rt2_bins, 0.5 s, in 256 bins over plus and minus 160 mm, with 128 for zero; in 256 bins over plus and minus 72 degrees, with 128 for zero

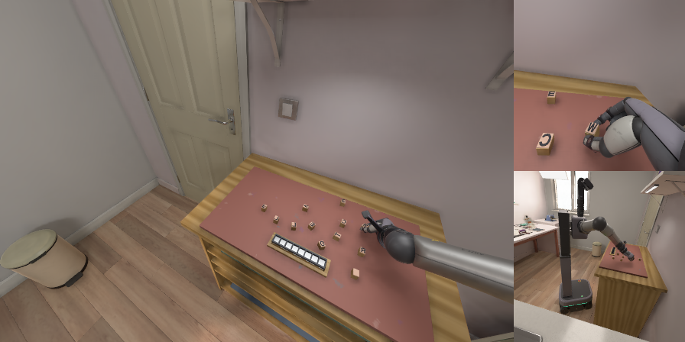R 479 -373 904, 48 25 -84, 47 -88 0, 8, tips 12 24 104, 13 54 105, 6 37 56, -8 35 50. Base. Head 0 40. Camera 135 -2 1442, 77 0 -64, 0 -100 0

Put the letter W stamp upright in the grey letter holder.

0 127 127 118 128 128 128 255 129 132 127 129 125 127 128 128 128 128 128 128 128 128 128 128 128
